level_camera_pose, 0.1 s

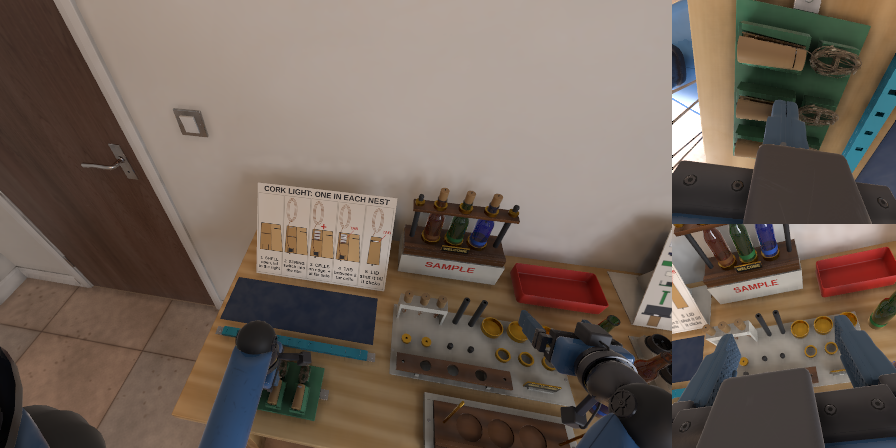R 399 563 277, 15 57 81, 98 0 -18, 94. L -155 848 275, 0 100 0, 18 0 98, 0. Base. Camera 907, 0 73 68, 100 0 0
R600641319515557581598500482094 L461712319500600500518500598000 B500500500

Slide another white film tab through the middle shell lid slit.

L461712319500600500518500598015
